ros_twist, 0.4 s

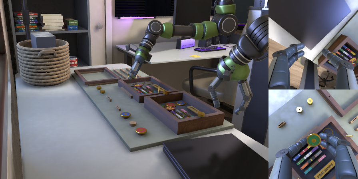R 402 -466 843, 14 -39 -91, -87 -49 8, 32, tips 0 -25 145, 12 25 147, -12 25 146. L 564 66 889, -1 0 -100, 8 -100 0, 47, tips 0 32 145, 12 -32 147, -12 -32 147. Base. Camera 1313 333 1196, -72 -61 -33, -66 75 2

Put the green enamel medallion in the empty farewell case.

right_twist: {linear: {x: -0.078, y: -0.071, z: -0.080}, angular: {x: -0.23, y: -0.08, z: -0.01}}
right_gripper: {position: 0.018}
right_thumb: {thumb_x: 0.000, thumb_y: 0.000, thumb_z: 0.000}
right_index: {index_x: 0.000, index_y: 0.000, index_z: 0.000}
right_middle: {middle_x: 0.000, middle_y: 0.000, middle_z: 0.000}
left_twist: {linear: {x: 0.000, y: 0.000, z: 0.000}, angular: {x: 0.00, y: 0.00, z: 0.00}}
left_gripper: {position: 0.047}
left_thumb: {thumb_x: 0.000, thumb_y: 0.000, thumb_z: 0.000}
left_index: {index_x: 0.000, index_y: 0.000, index_z: 0.000}
left_middle: {middle_x: 0.000, middle_y: 0.000, middle_z: 0.000}
cmd_vel: {linear: {x: 0.000, y: 0.000}, angular: {z: 0.000}}
